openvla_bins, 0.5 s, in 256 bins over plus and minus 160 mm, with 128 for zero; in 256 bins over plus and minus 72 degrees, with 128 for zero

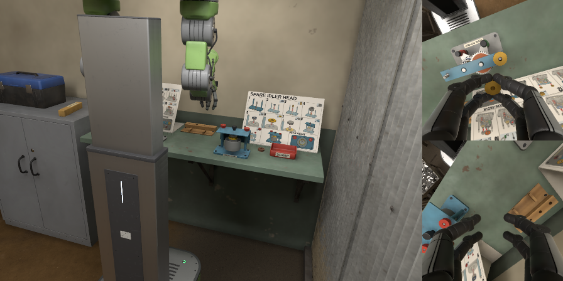R -18 -187 1590, -4 93 37, -46 -35 82, 39, tips 18 -28 146, 18 28 146, -18 27 146, -18 -27 146. L -367 -193 1639, -5 92 38, -80 -26 54, 0, tips 19 8 145, 18 -8 145, -18 -7 144, -18 7 145. Base. Camera 626, 4 -93 -37

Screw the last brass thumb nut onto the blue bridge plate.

128 128 128 128 128 128 79 128 128 128 128 128 128 128 128 128 128 128 128 202 147 99 128 128 128 0 128 128 128 128 128 128 128 128 128 128 128 128 128 128 128
